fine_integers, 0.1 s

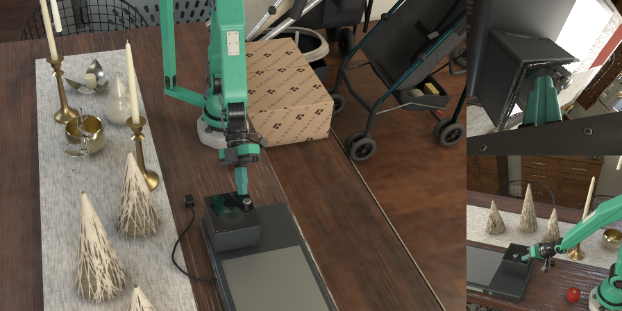R 335 258 144, 60 46 -66, -3 83 56, 0. Camera 1337 771 1264, -66 -36 -66, -50 87 3
33494,25812,14377,2115,24009,7435,0

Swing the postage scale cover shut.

33129,25583,17593,2133,24087,7402,4000
